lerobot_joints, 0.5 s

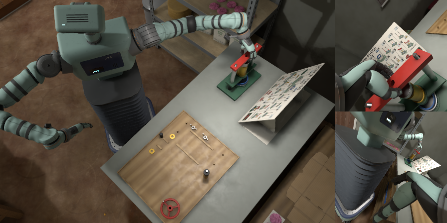R joints 61 80 -65 121 148 -77 -38, 311 -199 177, -27 0 -96, -25 97 7, 81, tips 13 -10 103, 18 89 104, 3 90 105. L joints -28 54 70 96 101 -102 22, 199 708 244, 1 1 -100, -89 -46 -1, 30, tips 13 -17 105, 18 -60 106, 4 -61 106. Torso joints 246. Base. Camera 976 129 1447, -44 8 -89, 28 96 -6
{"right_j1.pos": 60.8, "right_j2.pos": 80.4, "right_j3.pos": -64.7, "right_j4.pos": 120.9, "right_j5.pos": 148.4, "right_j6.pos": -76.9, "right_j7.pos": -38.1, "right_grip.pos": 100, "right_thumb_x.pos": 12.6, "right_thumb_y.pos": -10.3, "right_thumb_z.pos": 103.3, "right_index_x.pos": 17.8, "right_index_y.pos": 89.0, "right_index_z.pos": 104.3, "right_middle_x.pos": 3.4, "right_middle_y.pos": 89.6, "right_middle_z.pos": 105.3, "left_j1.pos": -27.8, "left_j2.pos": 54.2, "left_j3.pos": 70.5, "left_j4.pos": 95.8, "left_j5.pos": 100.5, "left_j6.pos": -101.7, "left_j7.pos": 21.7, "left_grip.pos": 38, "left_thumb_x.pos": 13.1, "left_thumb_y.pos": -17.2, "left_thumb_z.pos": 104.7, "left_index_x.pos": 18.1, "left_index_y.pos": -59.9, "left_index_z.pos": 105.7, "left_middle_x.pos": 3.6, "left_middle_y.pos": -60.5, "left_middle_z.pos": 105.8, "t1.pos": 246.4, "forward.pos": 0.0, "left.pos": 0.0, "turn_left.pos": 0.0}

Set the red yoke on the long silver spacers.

{"right_j1.pos": 60.7, "right_j2.pos": 80.4, "right_j3.pos": -64.7, "right_j4.pos": 120.8, "right_j5.pos": 148.4, "right_j6.pos": -76.9, "right_j7.pos": -38.2, "right_grip.pos": 100, "right_thumb_x.pos": 12.6, "right_thumb_y.pos": -10.3, "right_thumb_z.pos": 103.3, "right_index_x.pos": 17.8, "right_index_y.pos": 89.0, "right_index_z.pos": 104.3, "right_middle_x.pos": 3.4, "right_middle_y.pos": 89.6, "right_middle_z.pos": 105.3, "left_j1.pos": -26.3, "left_j2.pos": 52.7, "left_j3.pos": 70.0, "left_j4.pos": 96.1, "left_j5.pos": 99.2, "left_j6.pos": -102.0, "left_j7.pos": 20.9, "left_grip.pos": 19, "left_thumb_x.pos": 15.1, "left_thumb_y.pos": -39.7, "left_thumb_z.pos": 97.8, "left_index_x.pos": 16.9, "left_index_y.pos": -44.1, "left_index_z.pos": 101.3, "left_middle_x.pos": 3.4, "left_middle_y.pos": -50.5, "left_middle_z.pos": 103.0, "t1.pos": 246.7, "forward.pos": 0.0, "left.pos": 0.0, "turn_left.pos": 0.0}
